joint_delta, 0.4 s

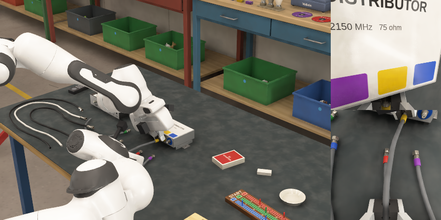R joints 162 -82 -106 98 -138 46 -103, 655 126 36, 69 40 -60, 50 -86 0, 6. L joints 14 45 -2 85 30 33 4, 817 179 38, 28 -31 -91, 19 -91 37, 11. Camera 48 -1336 968, 42 80 -44, 88 -48 -3

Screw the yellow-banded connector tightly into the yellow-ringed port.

R501499500497498499500497 L648560327393295647688496
